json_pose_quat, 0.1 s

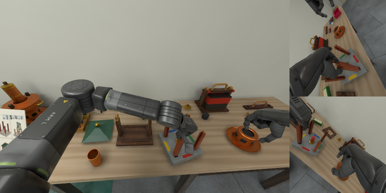R 401 -338 303, -1 -1 -100, 91 42 -1, 25, tips 15 19 124, 15 75 125, 6 43 74, -10 40 66, -21 39 59. L 395 -93 217, 16 9 -98, -48 88 0, 7, tips 16 -31 124, 15 -61 125, 7 -45 63, -11 -42 56, -22 -42 51. Base. Camera 80 15 661, 78 16 -61, 20 -98 0
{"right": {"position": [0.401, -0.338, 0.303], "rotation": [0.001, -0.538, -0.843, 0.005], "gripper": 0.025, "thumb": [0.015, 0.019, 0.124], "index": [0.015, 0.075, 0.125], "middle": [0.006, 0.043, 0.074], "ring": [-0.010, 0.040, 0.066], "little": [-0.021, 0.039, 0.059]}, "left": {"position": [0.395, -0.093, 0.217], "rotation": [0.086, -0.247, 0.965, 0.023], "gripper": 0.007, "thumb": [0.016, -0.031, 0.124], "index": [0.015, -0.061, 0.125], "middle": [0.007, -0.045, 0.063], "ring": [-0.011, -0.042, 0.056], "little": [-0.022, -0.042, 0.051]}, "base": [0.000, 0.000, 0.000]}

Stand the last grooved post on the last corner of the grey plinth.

{"right": {"middle": [0.006, 0.044, 0.074], "little": [-0.021, 0.040, 0.059]}, "left": {"position": [0.395, -0.094, 0.214], "rotation": [0.085, -0.246, 0.965, 0.021], "gripper": 0.000, "thumb": [0.017, -0.046, 0.119], "index": [0.017, -0.046, 0.120], "little": [-0.021, -0.042, 0.052]}}
